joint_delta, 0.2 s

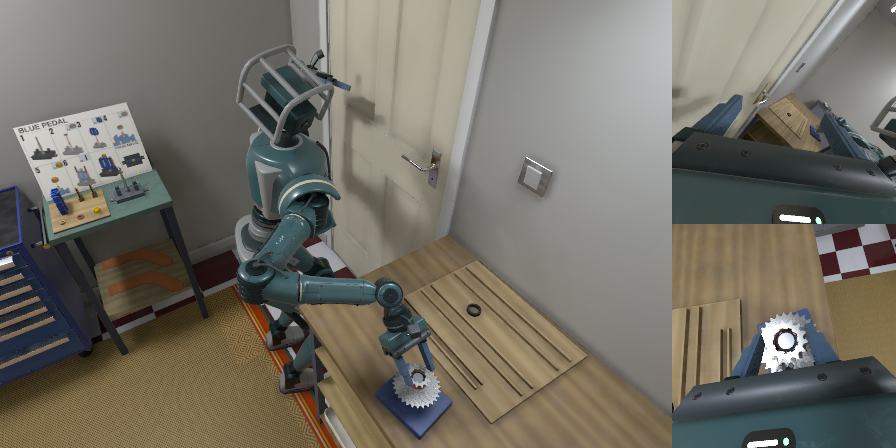R joints 82 131 -87 117 -123 65 66, 191 -695 136, 20 -61 -77, -94 -33 1, 57. L joints 22 50 56 129 -59 88 23, 286 310 409, 60 -80 -7, -71 -57 42, 110. Torso joints 321. Base. Camera -132 -1156 1063, 20 73 -66, 96 -27 -1

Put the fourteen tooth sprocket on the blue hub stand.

R500500489501492492506494 B500500500
